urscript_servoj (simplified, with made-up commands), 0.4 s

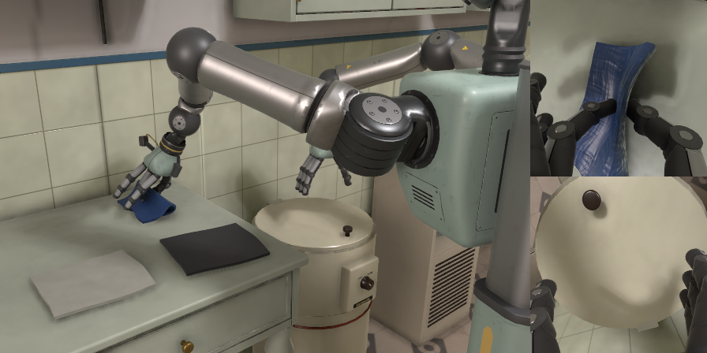R joints 107 -7 -128 60 -62 33 70, 624 20 850, 0 0 -100, 0 100 0, 126, tips 0 -75 145, 23 74 147, 0 74 147, -23 74 147. L joints -60 136 35 82 -62 -3 -116, 639 525 881, 25 41 -88, 53 -82 -23, 5, tips 0 15 145, 23 -78 145, 0 -8 146, -23 -78 145. Torso joints 648. Camera -634 701 1393, 87 -34 -34, -37 -93 0
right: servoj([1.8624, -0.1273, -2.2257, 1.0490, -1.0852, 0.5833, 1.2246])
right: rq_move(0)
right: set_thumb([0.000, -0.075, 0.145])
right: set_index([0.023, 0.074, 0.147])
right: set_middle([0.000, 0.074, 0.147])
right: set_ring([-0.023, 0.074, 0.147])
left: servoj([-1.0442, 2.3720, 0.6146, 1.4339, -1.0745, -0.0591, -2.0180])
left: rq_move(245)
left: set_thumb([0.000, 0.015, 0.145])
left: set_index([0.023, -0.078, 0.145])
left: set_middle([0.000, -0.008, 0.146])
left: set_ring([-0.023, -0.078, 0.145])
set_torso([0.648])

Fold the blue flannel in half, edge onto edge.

left: servoj([-1.0362, 2.3573, 0.6174, 1.4438, -1.0610, -0.0549, -2.0274])
left: rq_move(255)
left: set_thumb([0.000, 0.016, 0.145])
left: set_index([0.023, -0.082, 0.143])
left: set_middle([0.000, -0.008, 0.145])
left: set_ring([-0.023, -0.082, 0.143])
